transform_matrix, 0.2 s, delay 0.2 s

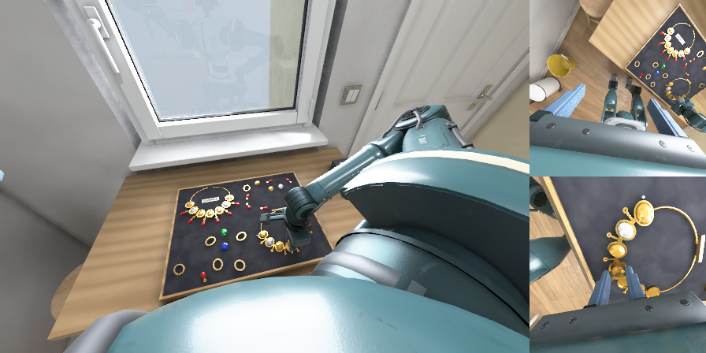R 243 -285 856, 1 0 -100, 89 -46 1, 27. L 389 150 1277, 0 0 -100, 0 -100 0, 110. Base. Head -39 44. Camera 93 -52 1404, 56 -46 -69, -63 -77 0
right matrix: 0.464 0.886 0.009 0.243 0.886 -0.464 -0.002 -0.285 0.003 0.009 -1.000 0.856; gripper: 0.027
left matrix: 1.000 0.001 0.001 0.389 0.001 -1.000 0.000 0.150 0.001 0.000 -1.000 1.277; gripper: 0.110
base: 0.000 0.000 0.000
head: -0.687 0.767

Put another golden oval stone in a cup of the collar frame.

right matrix: 0.466 0.885 0.009 0.243 0.885 -0.466 -0.001 -0.285 0.003 0.009 -1.000 0.848; gripper: 0.021
left matrix: 1.000 0.001 0.001 0.389 0.001 -1.000 0.000 0.150 0.001 0.000 -1.000 1.276
head: -0.685 0.766
